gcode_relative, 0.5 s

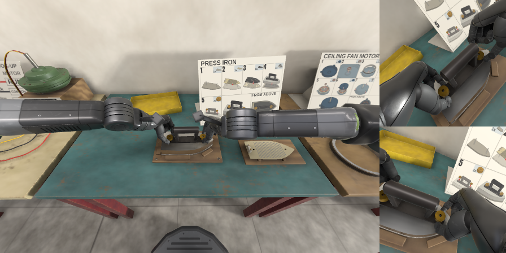R 486 -58 71, 0 30 -95, 100 -5 -1, 12, tips 15 29 123, 15 69 125, 7 44 64, -10 41 57, -22 40 52. L 483 80 72, -12 -26 -96, -93 36 1, 14, tips 15 -28 124, 16 -68 126, 7 -44 63, -10 -42 56, -22 -41 51. Base. Head 0 37. Camera 165 0 478, 68 0 -73, 0 -100 0

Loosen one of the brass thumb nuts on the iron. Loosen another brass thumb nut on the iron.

T1 G91 G1 X0.2 Y1.3 Z0.6 A-0.2 B-0.3 C-37.7 S0.0
T1 M100 (thumb) 1.2 11.6 -2.7
T1 M100 (index) 2.0 -13.0 -3.3
T1 M100 (middle) -0.7 -0.1 5.7
T1 M100 (ring) 0.2 -0.6 5.2
T1 M100 (little) 0.5 -1.3 4.8
T2 G91 G1 X1.1 Y0.9 Z0.3 A-0.5 B-0.3 C-22.3 S7.1
T2 M100 (thumb) 0.4 -5.3 0.0
T2 M100 (index) 0.4 5.5 -0.7
T2 M100 (middle) 0.0 1.2 11.4
T2 M100 (ring) 0.4 2.7 10.2
T2 M100 (little) 0.2 1.1 7.2
